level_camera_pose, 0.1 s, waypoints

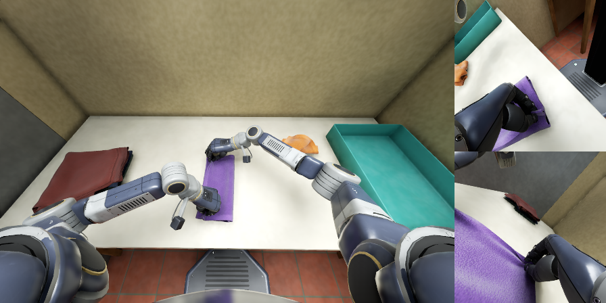R -69 592 419, -38 92 0, -92 -38 2, 0, tips 14 42 124, 21 57 127, 3 56 126, -13 54 122, -29 56 110. L -79 592 180, -25 97 0, -97 -25 2, 0, tips 16 -38 125, 22 -53 126, 5 -53 125, -13 -54 123, -29 -55 110. Base. Head 0 52. Camera 620, 0 79 62, 100 0 0
R483648355462592500408462502000t500500500i500500500m500500500r500500500l500500500 L480648295475597500403475502000t500500500i500500500m500500500r500500500l500500500 B500500500 E500500

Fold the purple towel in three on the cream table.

R482648355462592500408462502040t501474500i500520499m501515499r500517500l501522499 L479648295476597500403476502038t499521500i499479500m499480500r500481500l501479499 E499500
